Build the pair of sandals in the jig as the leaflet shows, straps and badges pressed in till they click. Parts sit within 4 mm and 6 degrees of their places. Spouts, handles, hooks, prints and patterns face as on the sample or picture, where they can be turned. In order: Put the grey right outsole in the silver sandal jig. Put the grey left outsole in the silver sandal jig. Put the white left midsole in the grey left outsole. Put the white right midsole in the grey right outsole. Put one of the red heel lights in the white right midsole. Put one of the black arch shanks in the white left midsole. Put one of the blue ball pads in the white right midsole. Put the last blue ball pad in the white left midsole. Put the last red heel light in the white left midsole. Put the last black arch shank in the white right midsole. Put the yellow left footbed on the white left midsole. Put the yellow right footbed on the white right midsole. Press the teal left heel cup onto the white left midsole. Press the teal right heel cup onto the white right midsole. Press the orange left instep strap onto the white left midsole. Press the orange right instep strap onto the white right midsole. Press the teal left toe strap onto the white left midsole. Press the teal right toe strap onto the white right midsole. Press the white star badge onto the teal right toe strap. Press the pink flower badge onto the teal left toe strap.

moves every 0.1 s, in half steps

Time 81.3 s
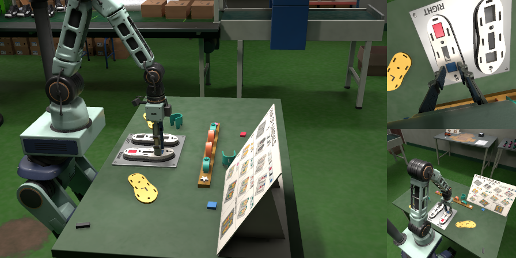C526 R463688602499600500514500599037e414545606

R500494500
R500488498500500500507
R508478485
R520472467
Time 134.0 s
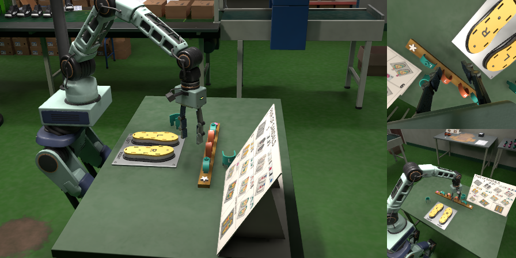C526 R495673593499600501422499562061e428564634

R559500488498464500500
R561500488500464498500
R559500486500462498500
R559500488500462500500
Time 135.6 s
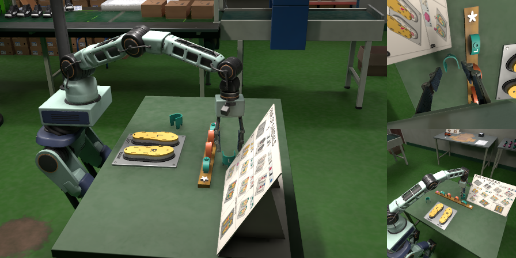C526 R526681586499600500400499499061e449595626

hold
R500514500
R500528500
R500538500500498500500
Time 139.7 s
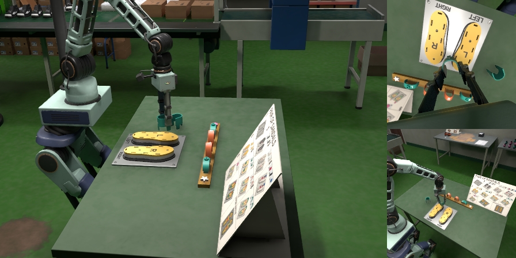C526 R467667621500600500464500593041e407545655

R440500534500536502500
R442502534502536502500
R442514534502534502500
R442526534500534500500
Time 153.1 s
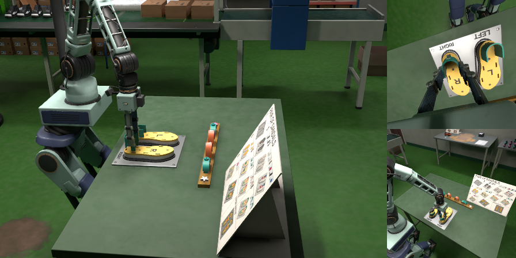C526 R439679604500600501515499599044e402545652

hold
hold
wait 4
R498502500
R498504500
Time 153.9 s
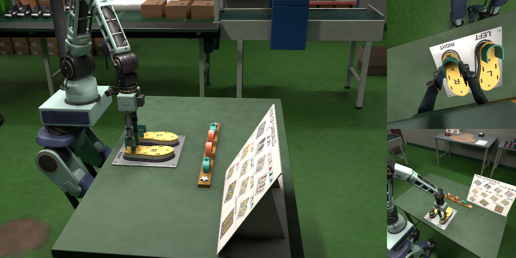C526 R439679604500600501514499599044e402545652

R500506498
R500508500
R500514500
R500518500
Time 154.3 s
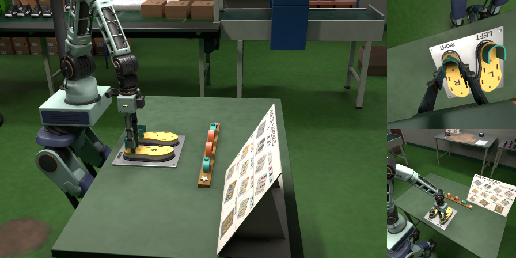C526 R439681604500600501514499599044e404545651

R500520500
R500516500
R500512500
hold
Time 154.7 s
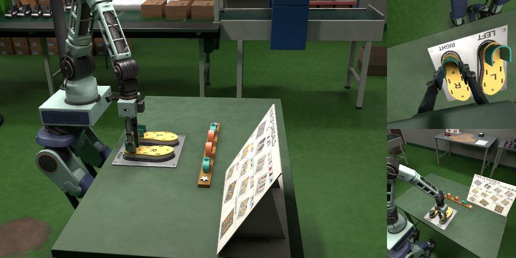C526 R439685604500600501514499599044e406546649

hold
R500512500
R500522500
R500530500500498500500
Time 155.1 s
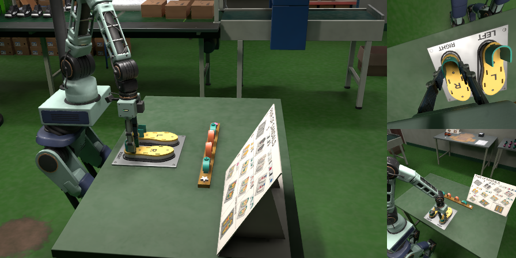C526 R439685604500600500514500599044e406547648

R500534500
hold
hold
R500514500
R500498500
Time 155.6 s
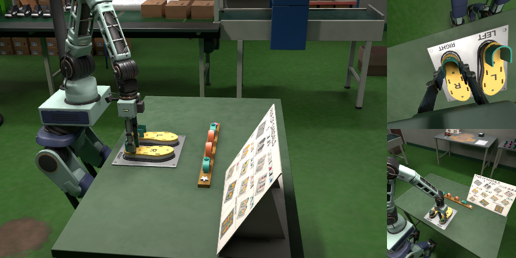C526 R439685604500600500514500599044e406547649

R500494500
R500494500500500500500
hold
hold
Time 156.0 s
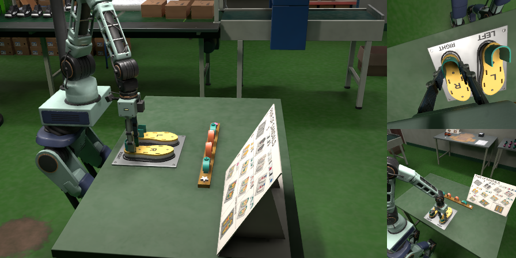C526 R439684604499600500513500599044e405546649

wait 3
R500502500
R500504500500500500510
hold
hold
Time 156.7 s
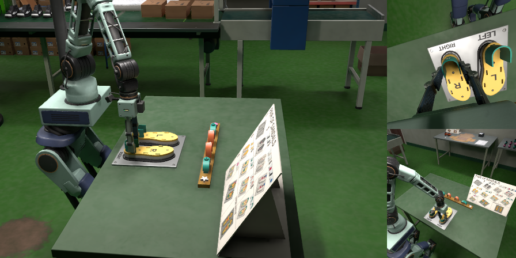C526 R439685604499600500513500599054e406546649

hold
hold
hold
R500492500
R500482500
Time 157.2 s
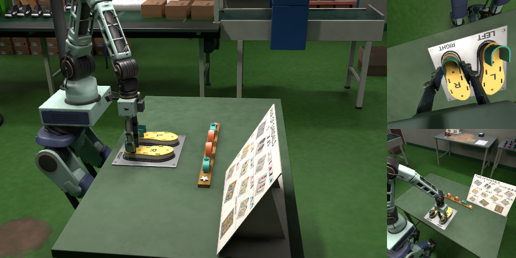C526 R439683604499600500513500599054e405546649

R500466500
R502454500
R514458500500504500500
R530468498500510500508
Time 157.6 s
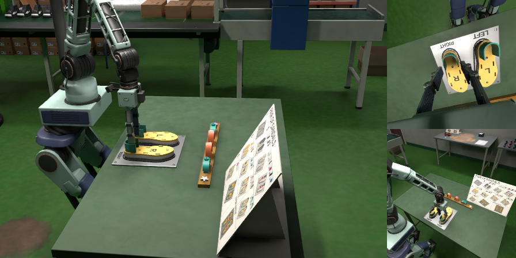C526 R441675604500600500516500599054e401544654

R556484495500520500500
R578494494500528500500
R594500492500532500500
R598500491500534500500
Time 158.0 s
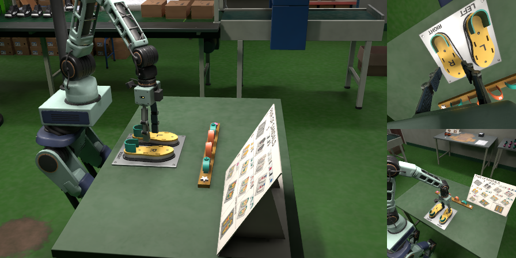C526 R458673602499600500536500593062e409547652

R598500493500536500500
R600500493500536498500
R598500491500534498500
R596502491500534498500
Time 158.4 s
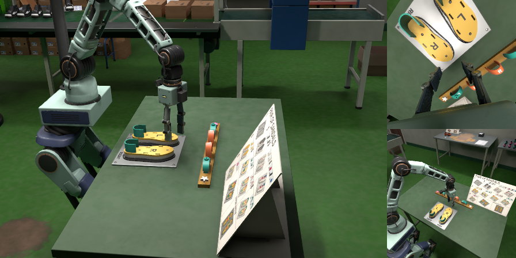C526 R480673600499600500560500580062e423554649

R598504491500534498500
R600506493500534498500
R594510492500536498500
R586514493500538498500
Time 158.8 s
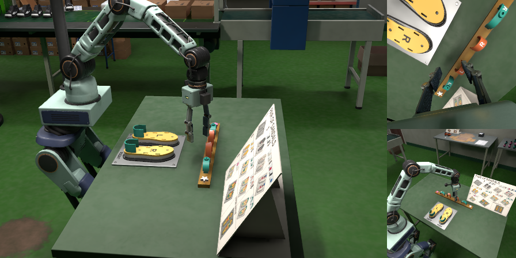C526 R501675599499600501579500561062e437565647

R562510494498538498500
R538506497498540498500
R516502498500554498500
R504502499500570498500
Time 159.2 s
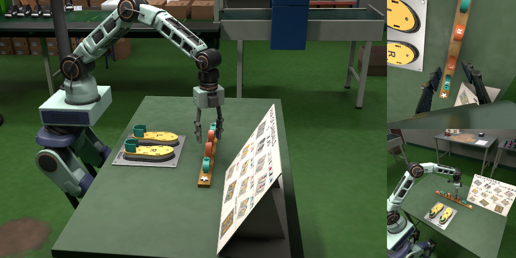C526 R508676598499600501596501527062e444572647

R500500500500584498500
R500498502500596500500
R500500500500602500500
R500500500500602500500
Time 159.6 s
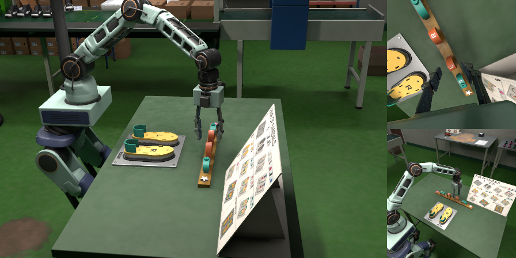C526 R508676598499600501590501456062e447573651

R500500500500602500500
R500500500498602500500
R500500500500600500500
R500500500500600500500
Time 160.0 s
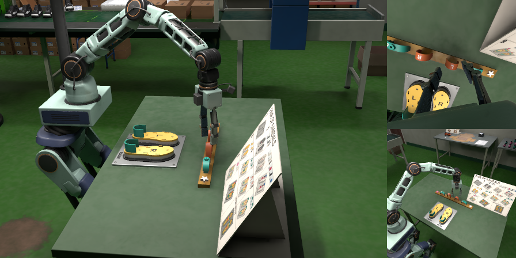C526 R508676598500600501533501406062e450575656

R500500498500588500500
R500500500500570500500
R500502500500546500500
R500502500500526500500
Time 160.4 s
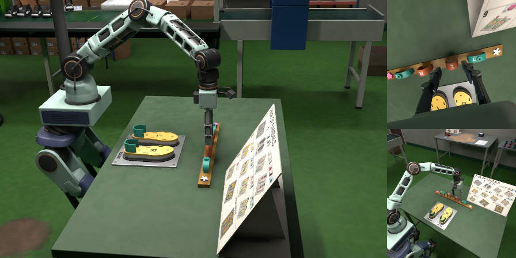C526 R508676598500600500488500401062e452577659

hold
R500498500500502500500
hold
R500500500
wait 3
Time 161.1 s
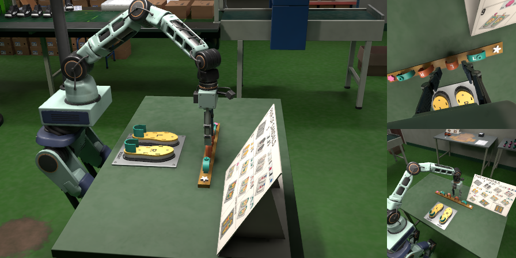C526 R508676598500600500485500401062e452577659

R500512498500498500500
R500526498
R500540498498498502500
R500546500
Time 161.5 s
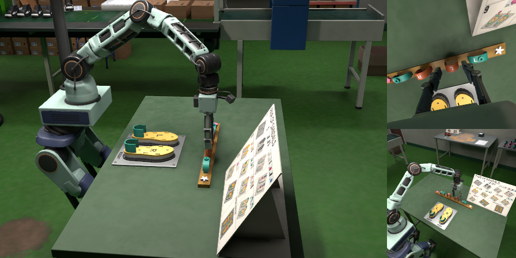C526 R508681598499600500486500401062e454579659

R500544500500498500500
R500532498
R498520500
R500510500
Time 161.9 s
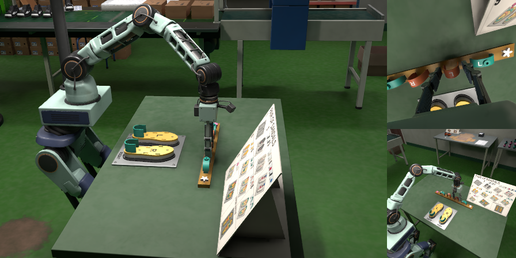C526 R508689598499600500487500401062e455582658

hold
hold
R500500500500500500472
hold
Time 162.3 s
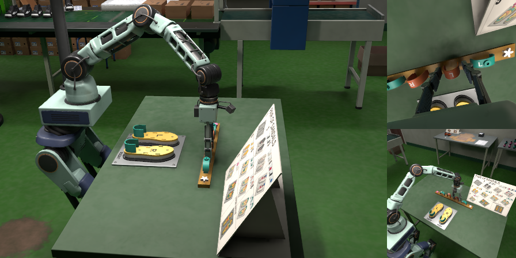C526 R508689598499600500487500401060e456583658

hold
hold
hold
hold
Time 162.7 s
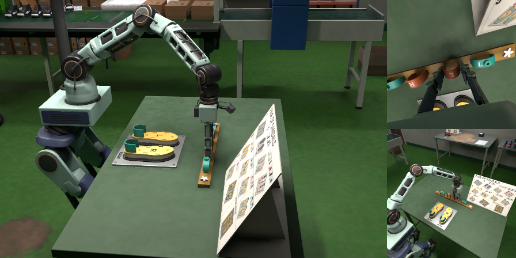C526 R508689598499600500487500401044e456583658

hold
hold
R500486500
R498468502
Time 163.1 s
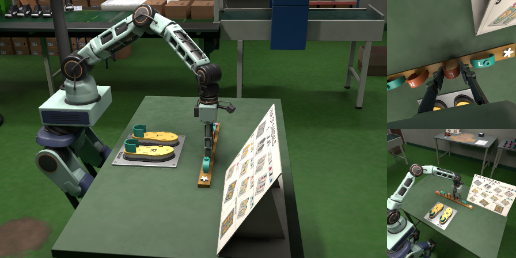C526 R508688598499600500487500401044e455582658

R489442508500496500500
R474426518500490500500
R450430533500480500500
R427448546500470500500
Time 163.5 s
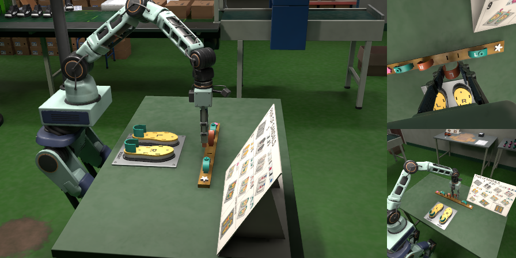C526 R502674602500600499495499400044e448571663

R416474555500464502500
R413492558502462502500
R413500558502462502500
R411500558500464502500
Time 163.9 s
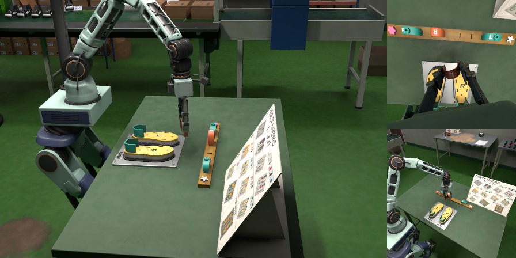C526 R484671614501600500523500403044e431555670

R411500560501462504500
R411502558501462504500
R415502556500462502500
R420502553502462502500
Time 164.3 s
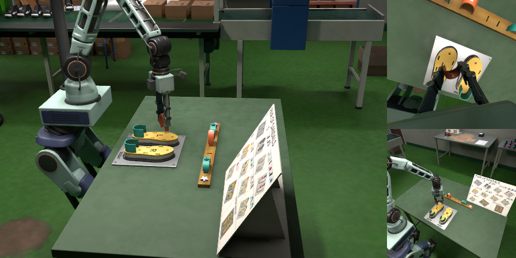C526 R464671627500600499550499413044e412545672

R441502540502462502500
R465500523500460502500
R483500510500446502500
R494500503500430502500
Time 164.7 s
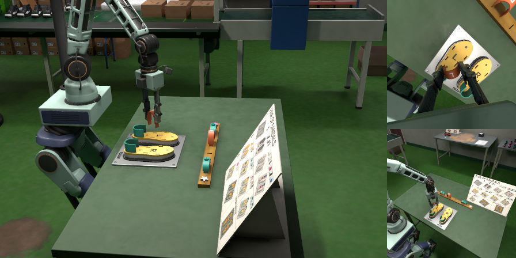C526 R455671633500600500577500436044e401542671

R500500500500412500500
R502500500500400500500
R500500500500398500500
R500500500500394500500
